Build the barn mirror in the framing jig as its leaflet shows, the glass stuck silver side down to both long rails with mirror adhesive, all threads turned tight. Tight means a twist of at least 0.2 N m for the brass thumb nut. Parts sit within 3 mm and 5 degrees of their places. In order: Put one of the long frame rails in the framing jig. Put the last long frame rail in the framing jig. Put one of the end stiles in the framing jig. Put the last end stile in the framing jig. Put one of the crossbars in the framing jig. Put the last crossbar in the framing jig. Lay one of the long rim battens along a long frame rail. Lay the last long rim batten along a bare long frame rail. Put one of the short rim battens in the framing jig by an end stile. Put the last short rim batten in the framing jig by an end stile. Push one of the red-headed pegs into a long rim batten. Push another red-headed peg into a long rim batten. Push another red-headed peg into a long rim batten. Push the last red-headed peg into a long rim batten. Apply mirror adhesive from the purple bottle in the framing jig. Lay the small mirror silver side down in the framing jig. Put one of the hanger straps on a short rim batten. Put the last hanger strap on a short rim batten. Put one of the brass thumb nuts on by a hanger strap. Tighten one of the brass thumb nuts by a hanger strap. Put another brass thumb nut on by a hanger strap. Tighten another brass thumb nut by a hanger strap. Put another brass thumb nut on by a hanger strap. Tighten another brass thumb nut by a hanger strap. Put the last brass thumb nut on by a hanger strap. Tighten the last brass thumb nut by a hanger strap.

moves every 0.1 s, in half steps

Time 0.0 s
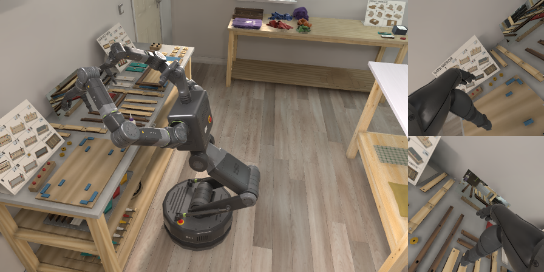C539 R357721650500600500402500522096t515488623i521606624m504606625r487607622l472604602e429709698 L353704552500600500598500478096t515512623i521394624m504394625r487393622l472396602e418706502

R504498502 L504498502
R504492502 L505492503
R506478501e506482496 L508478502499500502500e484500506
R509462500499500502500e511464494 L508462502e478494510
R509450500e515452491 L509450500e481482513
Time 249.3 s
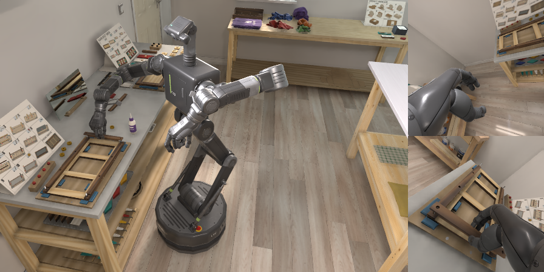C539 R362767579499600501483500401017t515531624i523563625m506563625r490537560l479541553e381721678 L478694469500600500593500535046t515484624i524423625m506423625r490460566l478461560e570643512

R498502499501498498500
R498504499
R498504499
R500506500
R500508500
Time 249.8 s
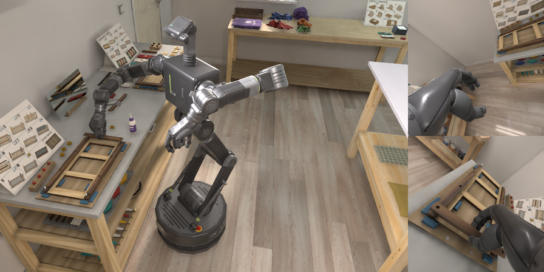C539 R362768579500600501484501401017t515531624i523563625m506563625r490537560l479541553e381721678 L478694469500600500593500535046t515484624i524423625m506423625r490460566l478461560e570643512

R500508500
R498506499
R500504500
R500504500
Re498494504
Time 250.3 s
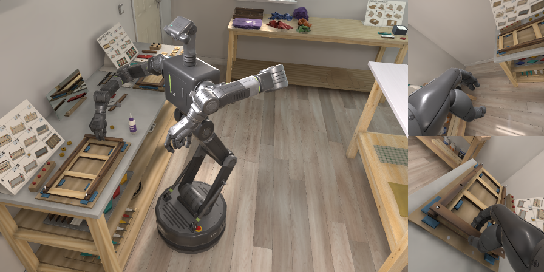C539 R362770579500600501484501401017t515531624i523563625m506563625r490537560l479541553e381722678 L478694469500600500593500535046t515484624i524423625m506423625r490460566l478461560e570643512

hold
hold
hold
R499502502499500502500
R499506502500500504500
R499508502499500506500
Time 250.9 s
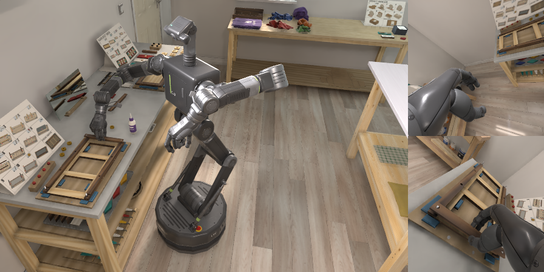C539 R362770579499600501484500401017t515531624i523563625m506563625r490537560l479541553e381721678 L478694469500600500593500535046t515484624i524423625m506423625r490460566l478461560e570643512

R500508500500500504500
R502506501
R503504499
R503504499
R500506500499500497500
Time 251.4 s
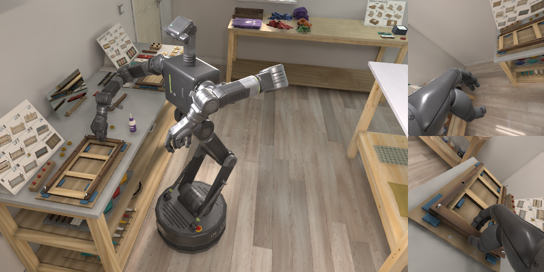C539 R362772579496600501484500401017t515531624i523563625m506563626r490537560l479541553e382722678 L478694469500600500593500535046t515484624i524423625m506423625r490460566l478461560e570643512

R498508499500500496500
R498510499500500496500
R498506499499500497500
hold
hold
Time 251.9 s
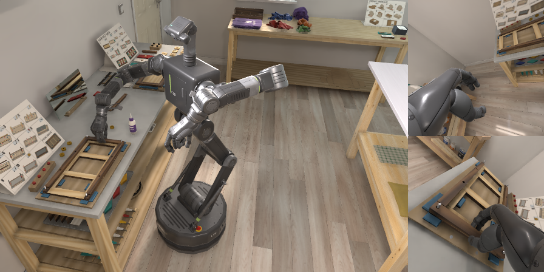C539 R362774579499600500484500401017t515531624i523563625m506563625r490537560l479541553e382722678 L478694469500600500593500535046t515484624i524423625m506423625r490460566l478461560e570643512

Rt501512497i499495499m500493498
Rt500504499i500498499m500498499
Rt500499500i500501500m500501500
Rt500499500m500501500
Rt500499500i500502500m500502500
Rt500498500i500503500m500502500
Rt500495500i500505500m500505500r500501501l500500501
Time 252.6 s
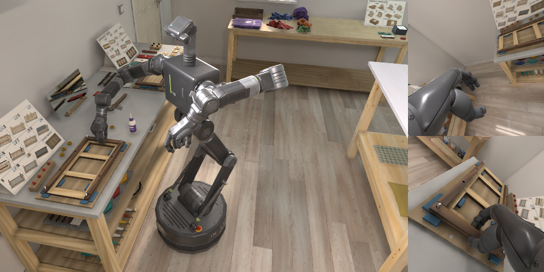C539 R362774579499600500484500401021t515528625i523565625m507565626r490537560l479541553e382722678 L478694469500600500593500535046t515484624i524423625m506423625r490460566l478461560e570643512

Rt500496500i500503500r500502503
Rr500501502l500499502
Rr500502504
Ri501500500l500500502
Rl500500502
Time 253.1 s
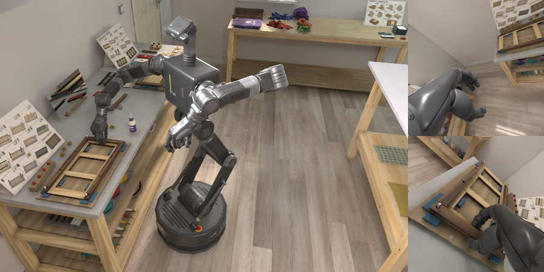C539 R362774579499600500484500401030t515524624i523569625m507569626r491539565l478540556e382722678 L478694469500600500593500535046t515484624i524423625m506423625r490460566l478461560e570643512

hold
Rr500501501l500500502
R497496501
R497484501l500500502
R499470502500502500500l501499502
R500450509501504498500
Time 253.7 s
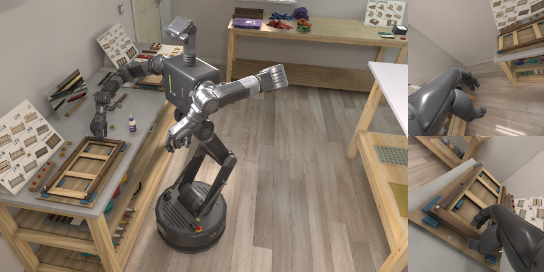C539 R362770579499600500483500401030t515524624i524569625m507569626r491540566l479539560e381721679 L478694469500600500593500535046t515484624i524423625m506423625r490460566l478461560e570643512

R497432521501508498500
R496422538500516500500
R495422555500524500500
R494426570500530500500
R495428577500534500500
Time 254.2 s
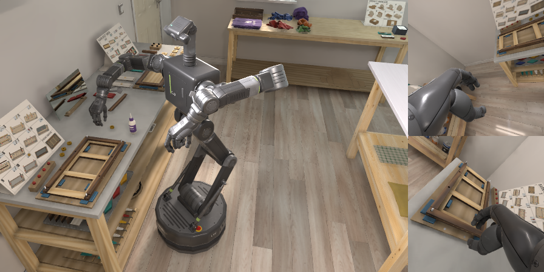C539 R361750592499600500464500407030t515524624i524569625m507569626r491540566l479539560e383707690 L478694469500600500593500535046t515484624i524423625m506423625r490460566l478461560e570643512

R494428581501536498500
R492428580501536498500
R493428578501534498500
R495428579501534498500
R493430583500536500500e585388541
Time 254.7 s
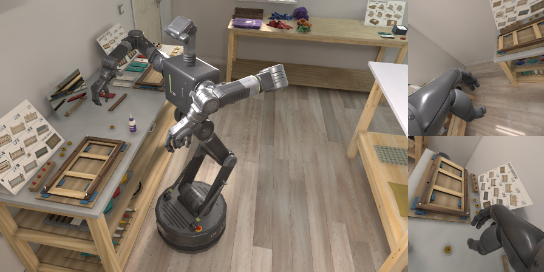C539 R360731614500600500436500423030t515524624i524569625m507569626r491540566l479539560e398677705 L478694469500600500593500535046t515484624i524423625m506423625r490460566l478461560e570643512

R493436583500538500500e590408535
R490450584500538500500
R490462584501536498500
R490480584501536498500
R490494584500538500500
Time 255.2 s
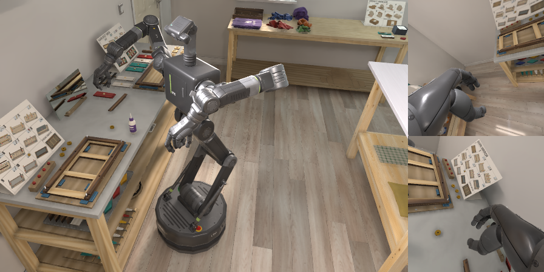C539 R358721634500600500415500447030t515524624i524569625m507569626r491540566l479539560e421658712 L478694469500600500593500535046t515484624i524423625m506423625r490460566l478461560e569643512

R493510583500538500500
R492522584501538498500
R490538584501538498500
R490550584502536501500
R492558584502536501500
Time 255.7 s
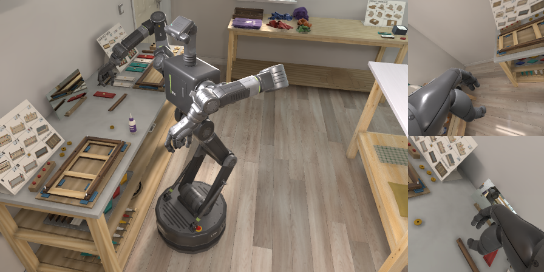C539 R356729657500600499402500479030t515524624i524569625m507569626r491540566l479539560e434653713 L478694469500600500593500535046t515484624i524423625m506423625r490460566l478461560e569643512

R492560584500538500500
R492562584500538500500
R493564583502536501500
R493564583503538499500
R492564580501536498500
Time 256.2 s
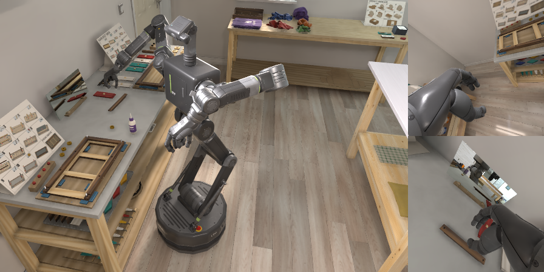C539 R355747682500600499401500516030t515524624i524569625m507569626r491540566l479539560e436658715 L478694469500600500593500535046t515484624i524423625m506423625r490460566l478461560e569643512

R492570569500532500500
R494574550502524501500
R496562529502514501500e484544510
R498544510e489532506
R500522500e495516502
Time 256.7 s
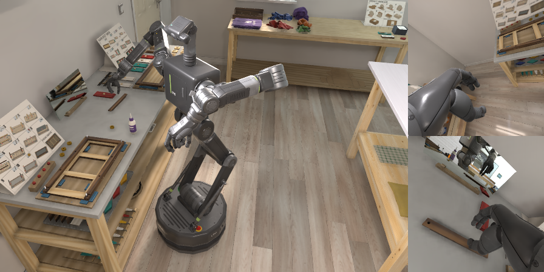C539 R354763692500600499405500531030t515524624i524569625m507569626r491540566l479539560e432668718 L478694469500600500593500535046t515484624i524423625m506423625r490460566l478461560e569643512

R501506498e499504502
hold
hold
R497500497
hold
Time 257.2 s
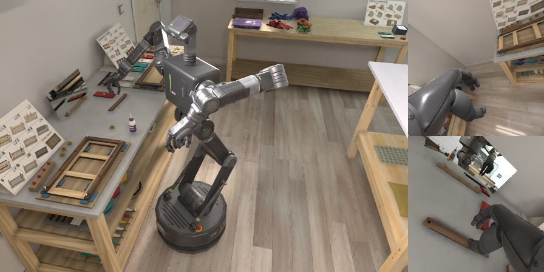C539 R354763692500600499405500531030t515524624i524569625m507569626r491540566l479539560e432669718 L478694469500600500593500535046t515484624i524423625m506423625r490460566l478461560e569642512

R499506497
R503522497
R504540495501498498500
R507558494
R507560494501498498500
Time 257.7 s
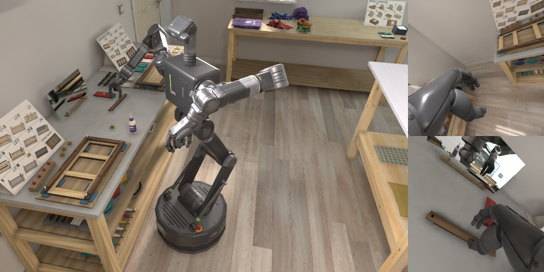C539 R355773691501600500404501529030t515524624i524569625m507569626r491540566l479539560e428673719 L478694469500600500593500535046t515484624i524423625m506423625r490460566l478461560e569642512

R503550497502498501500
R501534498
R499522497
R499512497
hold
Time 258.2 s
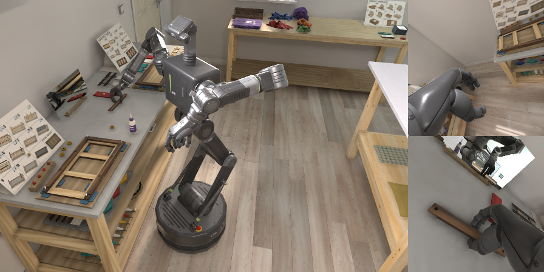C539 R356781691500600500404500529030t515524624i524569625m507569626r491540566l479539560e425678718 L478694469500600500593500535046t515484624i524423625m506423625r490460566l478461560e569642512

hold
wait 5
Rt500505500i500495500m500494500
hold
Rt500505500i500495500m500494499
Rt500505500i500495500m500494499
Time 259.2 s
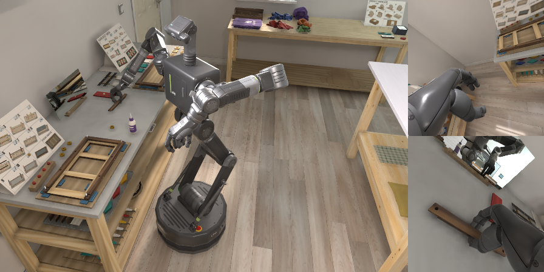C539 R356781691500600500404500529020t515528625i524564625m507564626r491540566l479539560e425678718 L478694469500600500593500535046t515484624i524423625m506423625r490460566l478461560e569642512

Rt500500499i500495500m500499500
Rt500504499i499499499m500498499
Rt501511497i499497499m499496498r499500498l500500498
Rt502518495i499494498m499493497r499500497l500500497
Rt502518495i499492498m499492497r500500497l501500497
